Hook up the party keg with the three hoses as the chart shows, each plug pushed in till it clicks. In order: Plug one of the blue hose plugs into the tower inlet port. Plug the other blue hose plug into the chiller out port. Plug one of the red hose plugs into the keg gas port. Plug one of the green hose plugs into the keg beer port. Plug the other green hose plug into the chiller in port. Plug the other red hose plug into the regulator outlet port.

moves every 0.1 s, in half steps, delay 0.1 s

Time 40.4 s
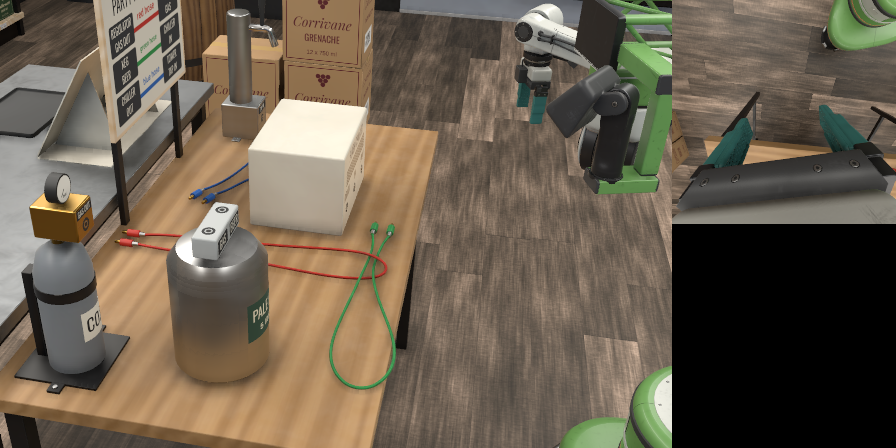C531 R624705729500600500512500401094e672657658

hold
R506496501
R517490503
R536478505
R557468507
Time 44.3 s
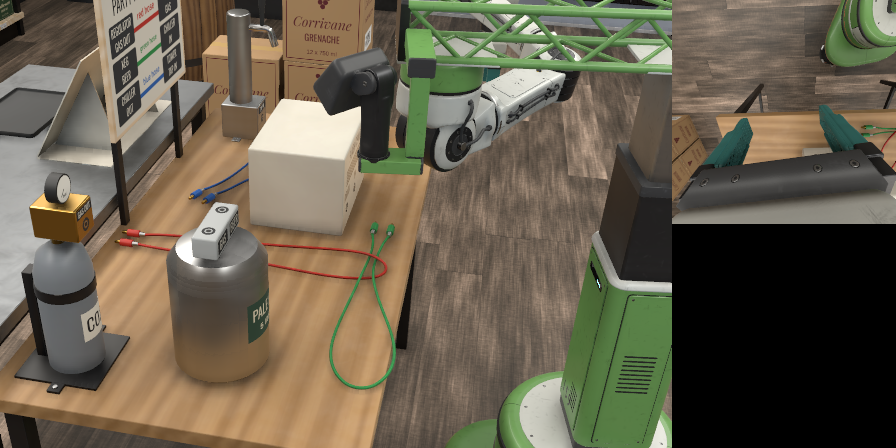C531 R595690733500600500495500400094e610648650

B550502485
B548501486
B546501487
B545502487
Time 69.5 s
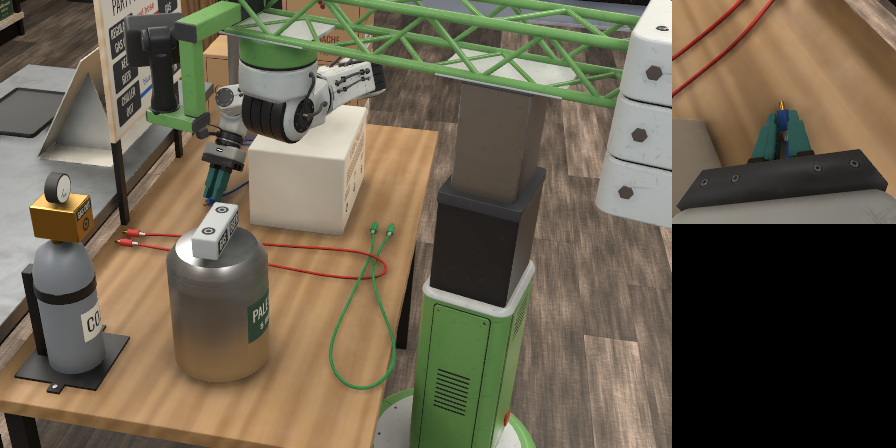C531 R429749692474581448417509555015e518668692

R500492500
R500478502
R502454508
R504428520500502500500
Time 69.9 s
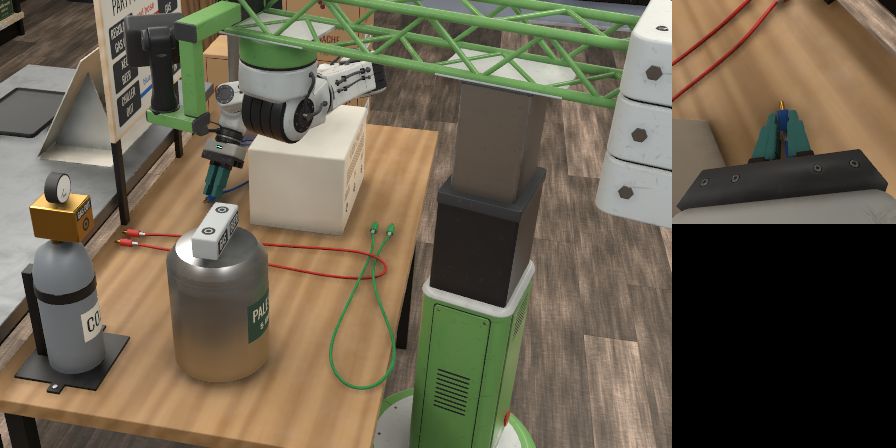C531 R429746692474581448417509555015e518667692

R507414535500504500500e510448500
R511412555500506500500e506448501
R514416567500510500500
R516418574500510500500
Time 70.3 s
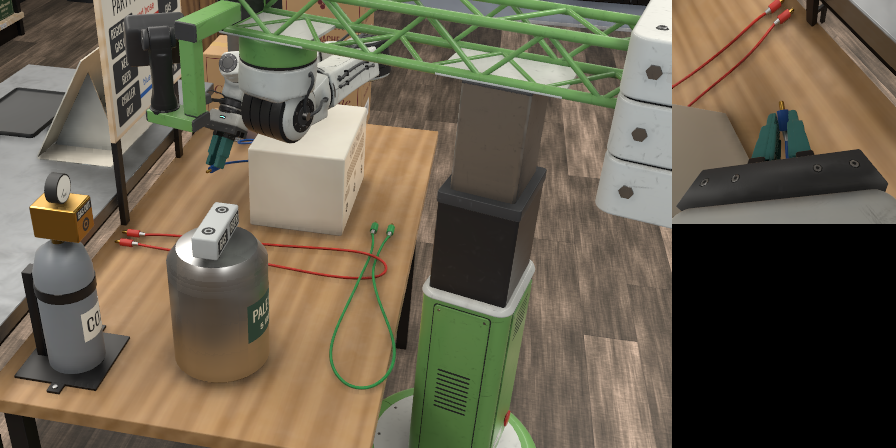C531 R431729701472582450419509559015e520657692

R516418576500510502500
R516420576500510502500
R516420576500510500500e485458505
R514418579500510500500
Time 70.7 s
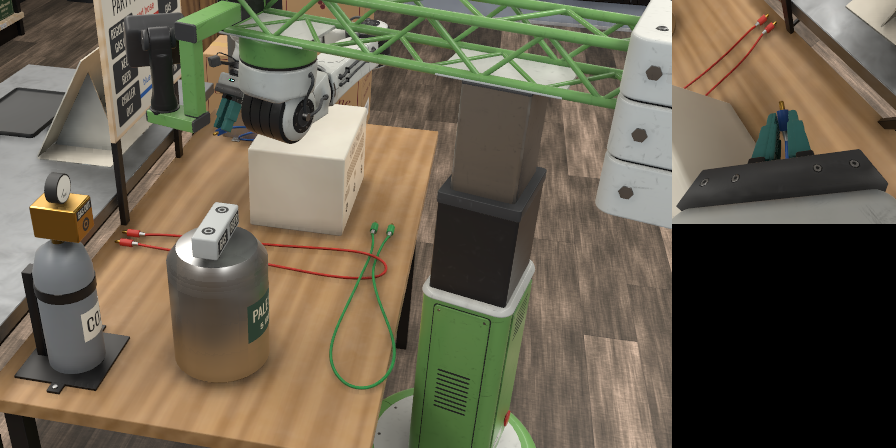C531 R435711717468582452424508565015e520650692

R516420576500512500500
R521424573500512500500
R530432565502512500500
R544444554502512500500
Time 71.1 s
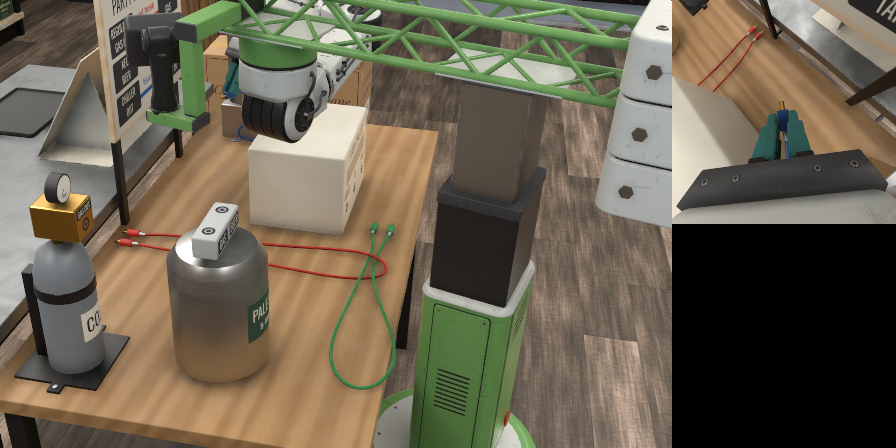C531 R439695733464582455430508571015e515642693

R563460540502514502500e520476488
R581474528500516502500
R595486515500518500500
R606494509502518500500
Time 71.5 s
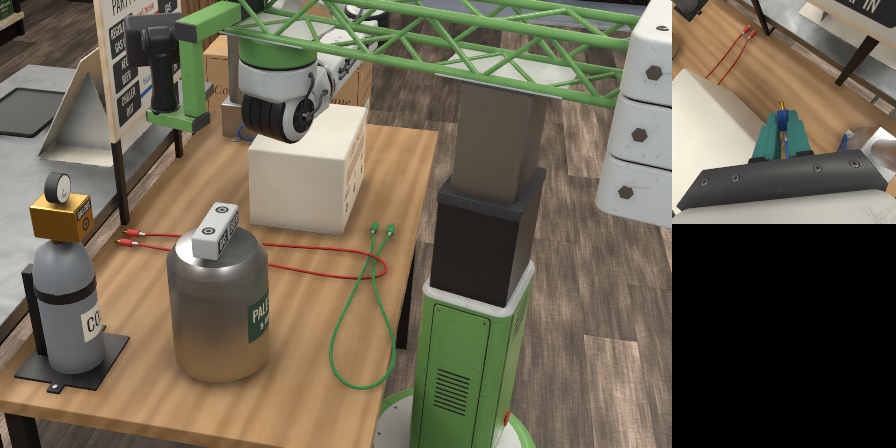C531 R453687741458582460438507578015e519637691

R611498503502518500500e565498458
R613500503500518500500e558498457
R613500503500518500500e553500458
R613500503502518500500e549500459
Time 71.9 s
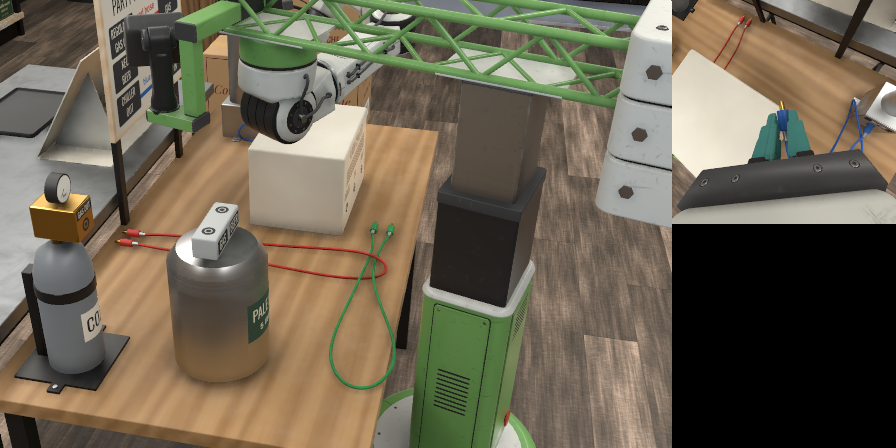C531 R477687742453582467449506586015e532637682

R611500503502518500500e543500460
R611500503502518500500e536500466
R611500503500518500500e529504472
R611498503500518500500e525508472
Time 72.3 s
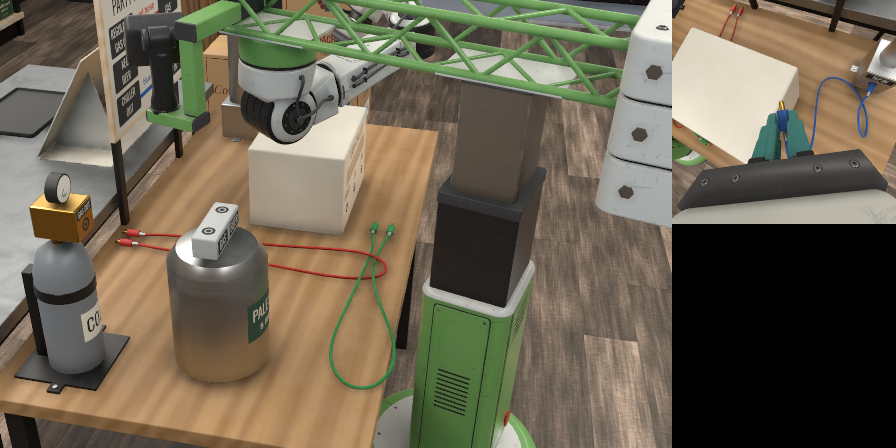C531 R501687743449582474461504592015e541637674

R611500503502518500500e522506477
R611500503502518500500e515504483
R606504500502518500500e512504489
R599510496502518500500
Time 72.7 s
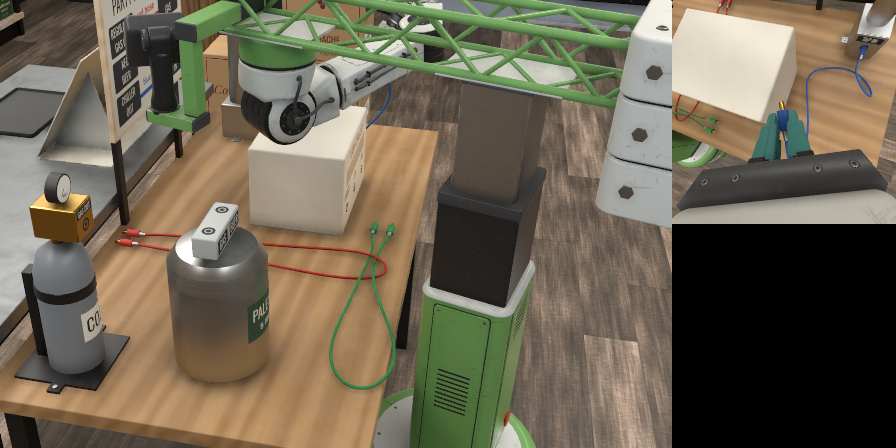C531 R524687743445582482474503596015e546639669

R583522487500518500500
R561538479500520500500
R540558467502520500500
R519574453502518500500e552528424
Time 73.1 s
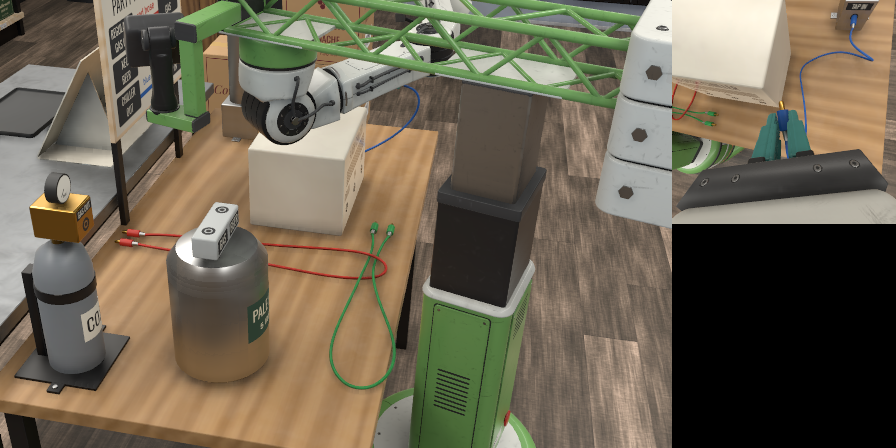C531 R540693740443582491487503599015e550642664

R503586446502518500500e549528414
R494590442502520500500
R494592440502520500500
R494592440502520500500
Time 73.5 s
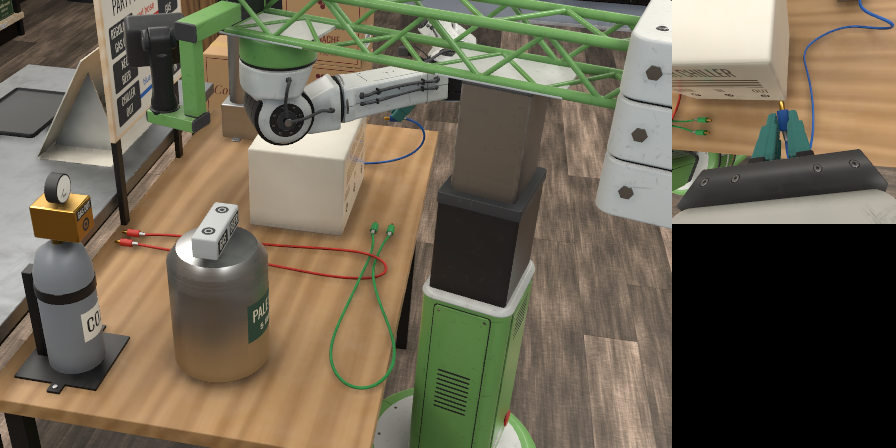C531 R541712728443582500501501600015e561649647

R492592442502518500500e523538426
R491588445502518500500e517532435
R484578454500516500500
R477562468500512500500
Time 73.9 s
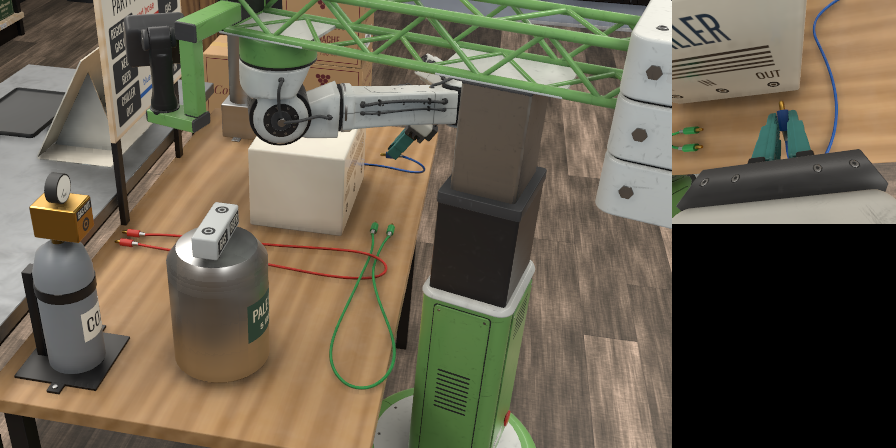C531 R539731716444582508515500599015e566657631

R474542485500506500500
R478522494
R486508501
R494502501
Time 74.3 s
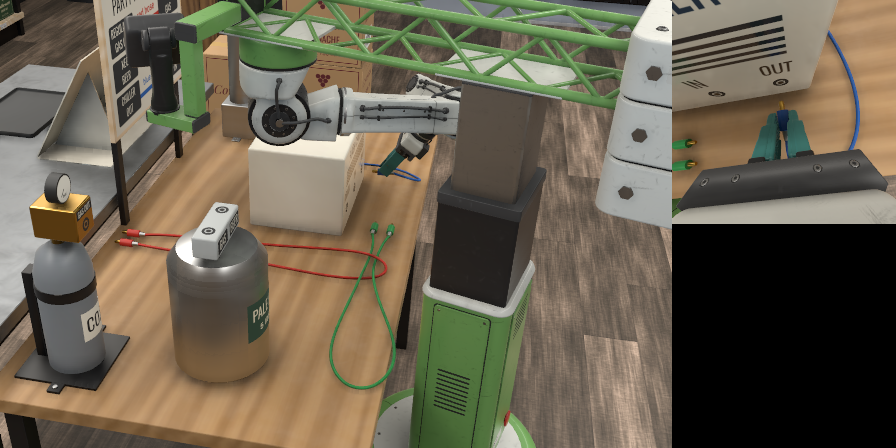C531 R534739713444582511519500598015e567662626

hold
hold
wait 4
R489498504500502500500
R477498507
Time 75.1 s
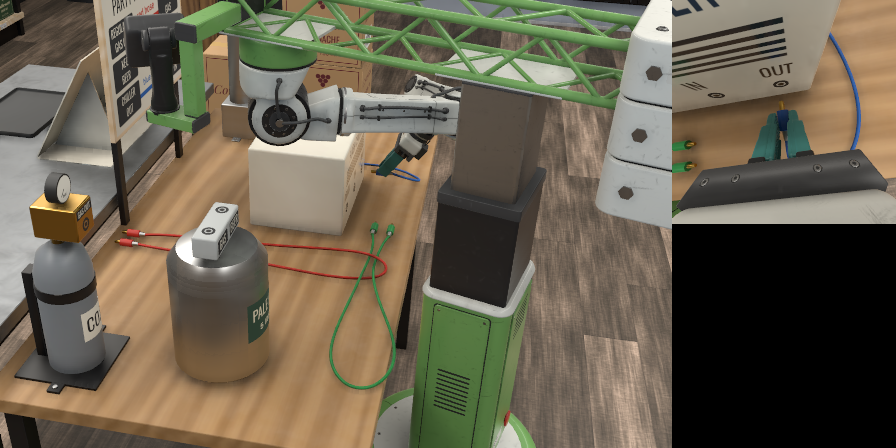C531 R534739714444582510519500598015e567662626

R471498508500502500500
R471498508
R475498507
R480498504
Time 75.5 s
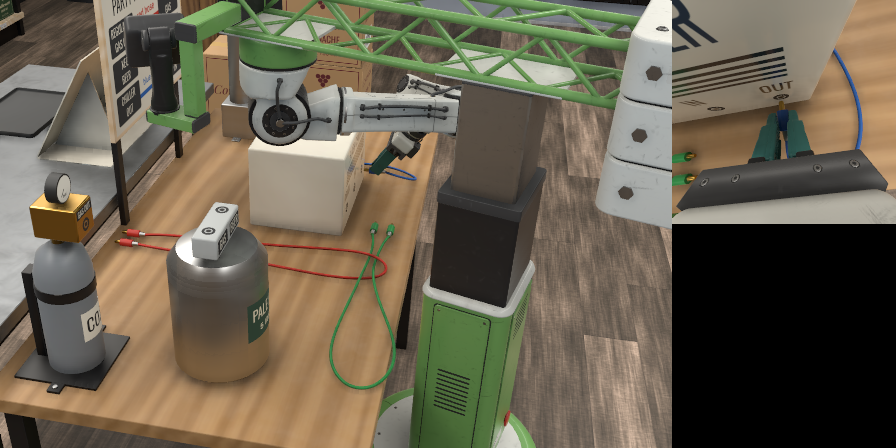C531 R528739715444582511520500598015e566662628

R490500502
hold
R494500501
hold
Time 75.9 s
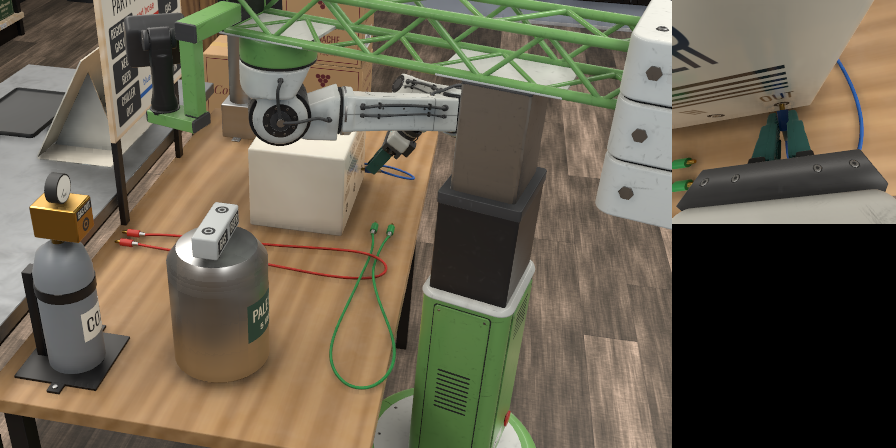C531 R527738716445582511520500598015e566661629

hold
R486500503
R478500504
R473500506e498494511
R469500507502500502500
R471500506
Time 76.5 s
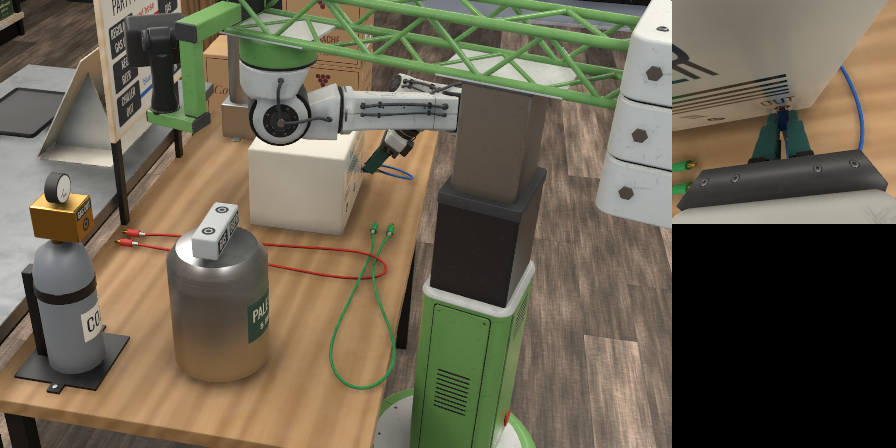C531 R525738716445583511521501598015e566660629

hold
R486500503501500506500
R494500501
R500500500
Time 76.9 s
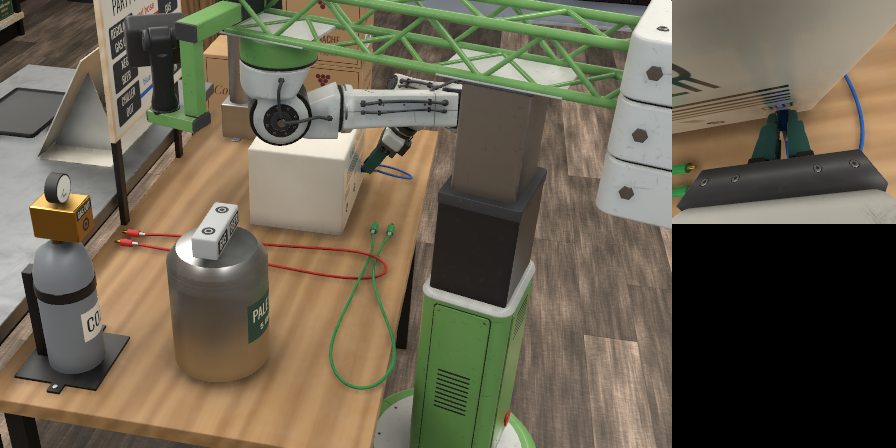C531 R524738716446584511521500598015e566659630

R504500499
hold
hold
R502500500500500500517
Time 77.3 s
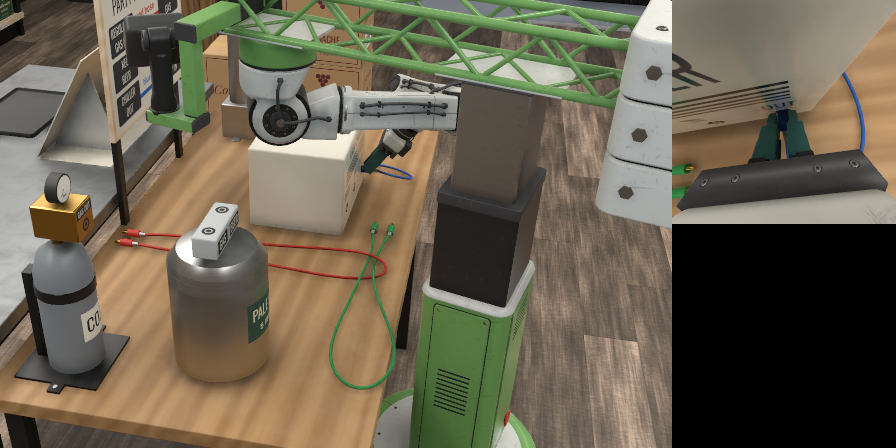C531 R524738716444582512520500598015e566661629

hold
hold
hold
hold
hold
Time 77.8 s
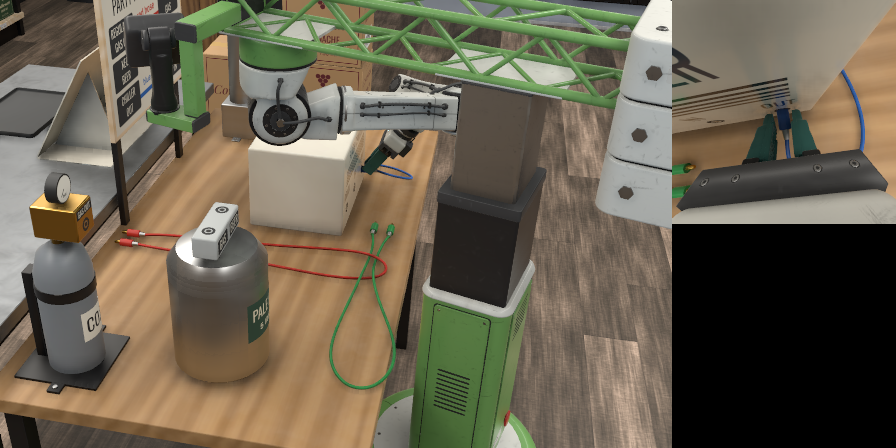C531 R525738716444582512521500598028e566661629

R502498500
R504488499
R508476498
R518458496
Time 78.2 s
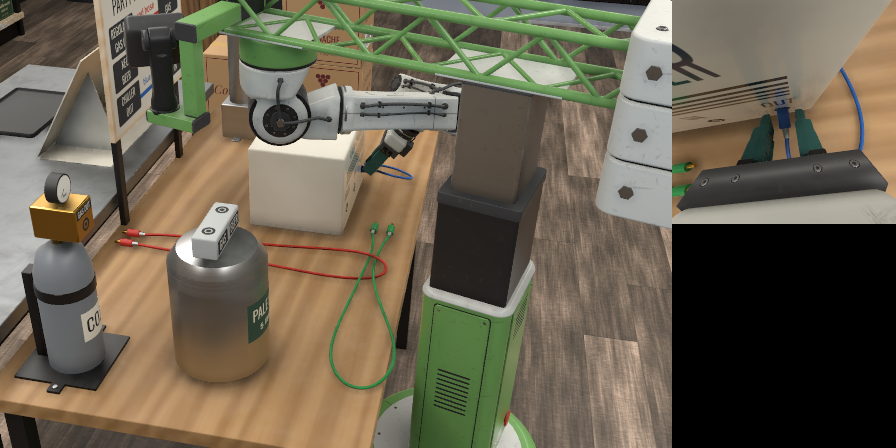C531 R525738716444582512521500598032e566660629

R525442495
R531438493
R529444494
R522460496
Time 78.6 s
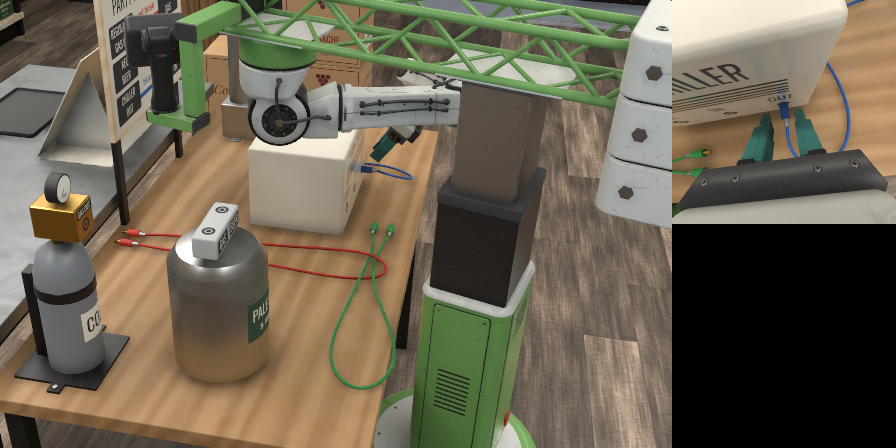C531 R530727715444582512521500598032e567655626

R512476498
R506490499e500490502
R502496500
hold
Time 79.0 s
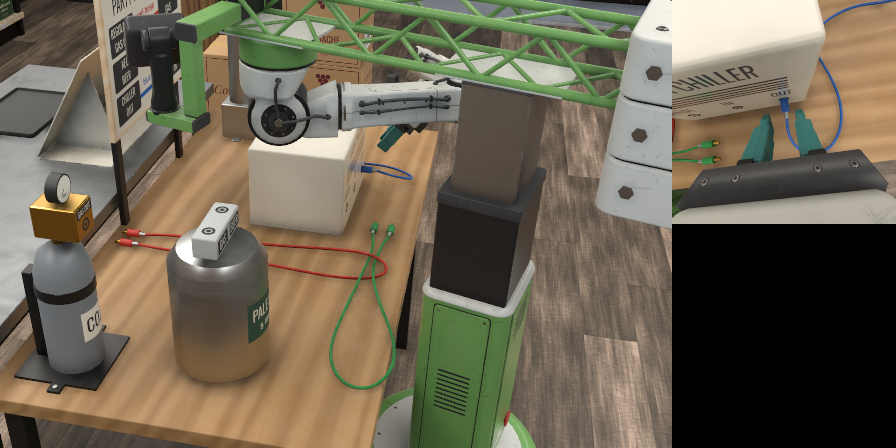C531 R533721714444582512520500598032e567652624

hold
R500498500
R500490500e500490502
R500480500e500478502
R500470500e500468502
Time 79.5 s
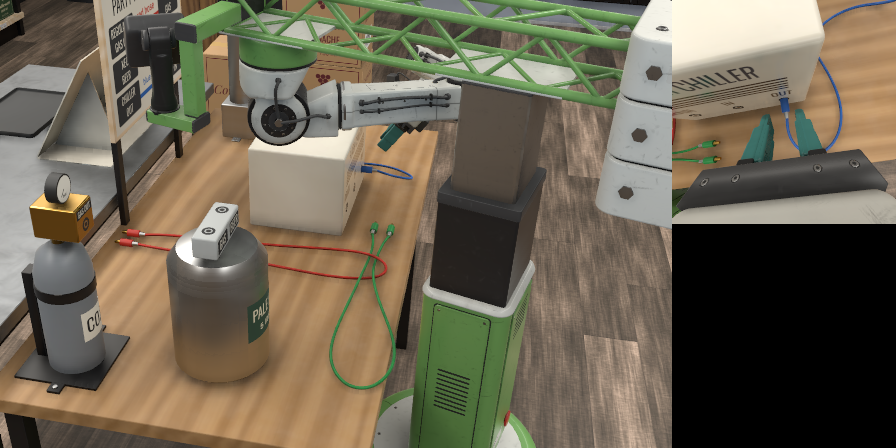C531 R533720714444582512521500598032e567651624

R500462500e500462500
R500452500e500456500
R500446500e502452500
R500450500e500454498
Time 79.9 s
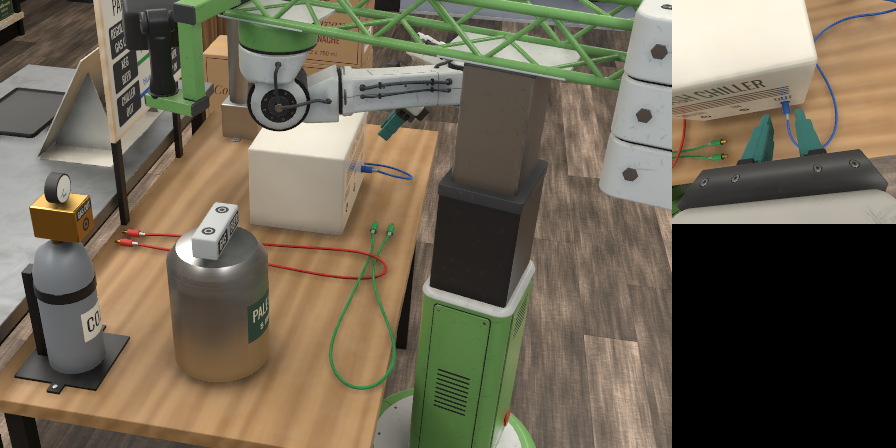C531 R533712715444582512521500598032e567642624

R500460500e500462500
R500468500e500468500
R500464500e500464500
R500462500e500462500
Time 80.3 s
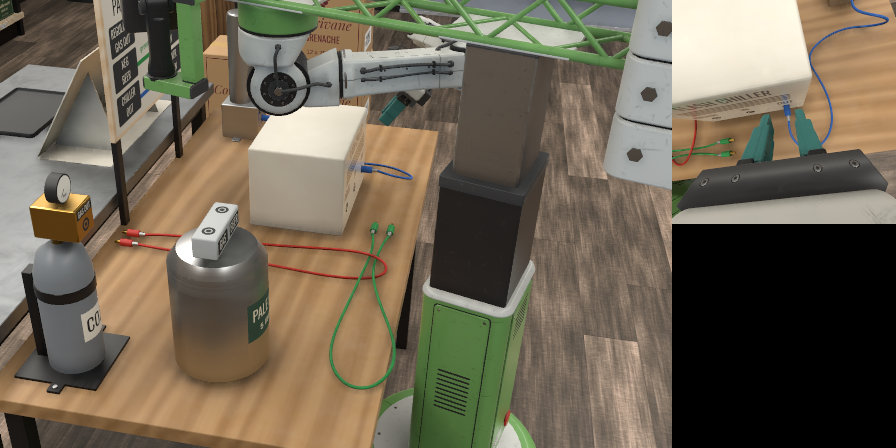C531 R533703715444582512521500598032e567634624

R500458500e500458500
R500454500e500456500
R500458500e500458500
R500462498e502460500
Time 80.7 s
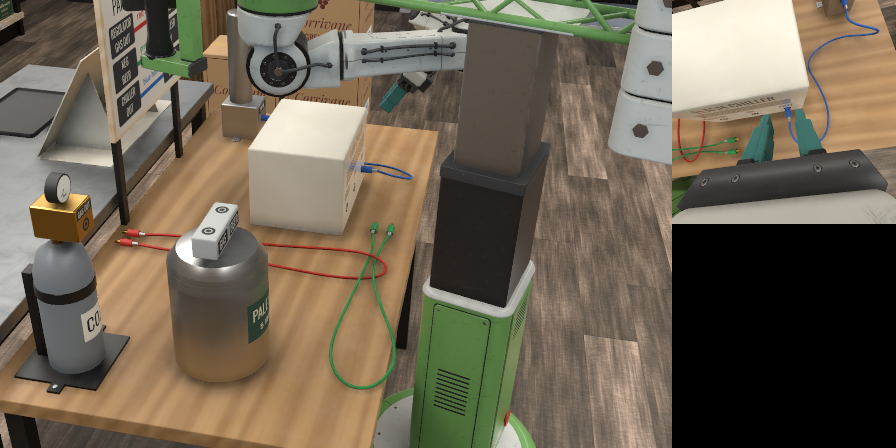C531 R533694715444582512521500598032e567625624

R500456498e502454500
R500452500e500454500
R500458500e500458500
R500460500e500462500
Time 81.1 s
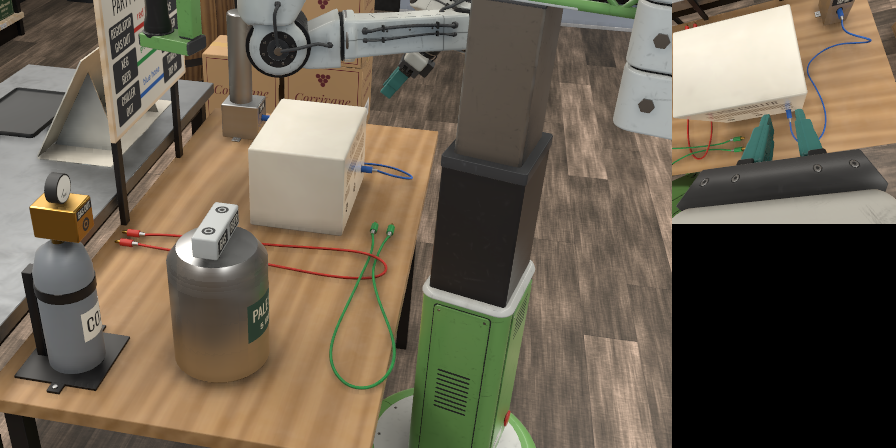C531 R533685714444582512521500598032e567616624

R500462500e500462500
R500460500e500460500
R500458500e500458500
R500454500e500456500
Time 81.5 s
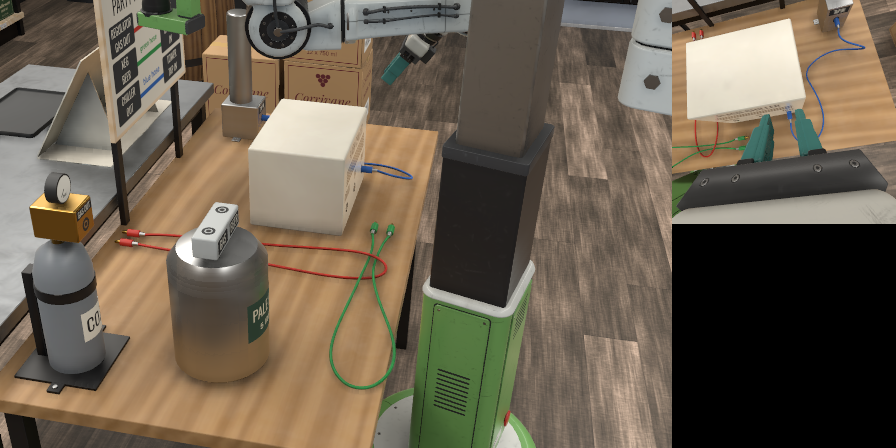C531 R533676714444582512521500598032e567607624

R500456500e500456500
R500460500e500458500
R500466500e500460502
R500476500
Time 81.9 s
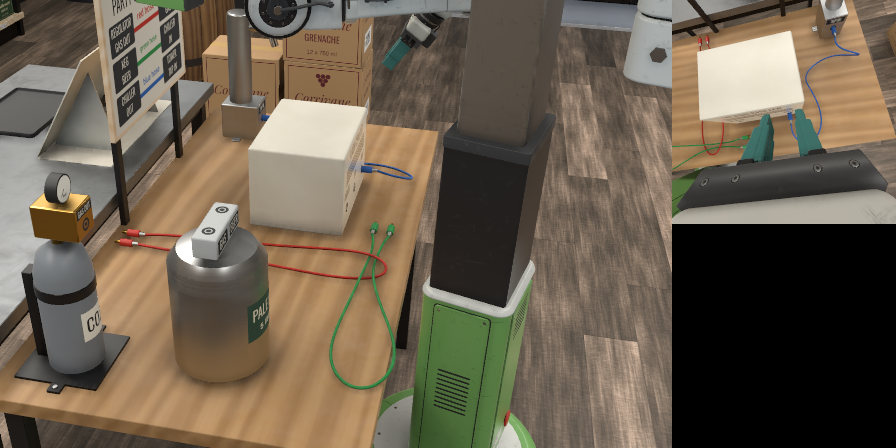C531 R533667714444582512521500598032e567598624

R500486500e500486502
hold
hold
hold
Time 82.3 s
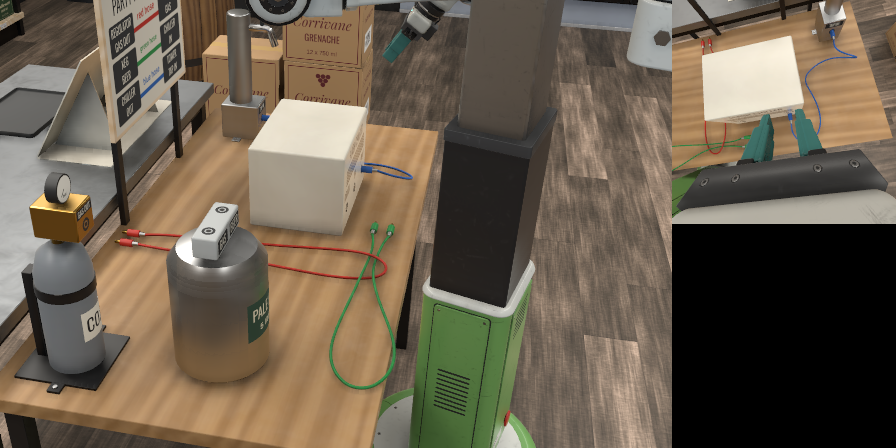C531 R533664715444582512520500598032e567594624

hold
hold
B496499506
B490498519
B483496532
